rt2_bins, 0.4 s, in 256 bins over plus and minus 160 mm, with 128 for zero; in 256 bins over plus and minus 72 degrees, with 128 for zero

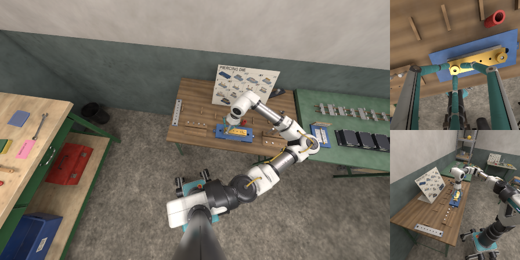R 421 -337 75, -1 0 -100, -94 -35 0, 32, tips 0 -22 199, 19 11 199, -20 12 199. Base. Camera 136 -25 937, 36 -9 -93, -26 -97 0

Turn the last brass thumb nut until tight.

0 128 128 128 128 128 208 208 128 128 128 128 128 128 128 128 128 128 128 128
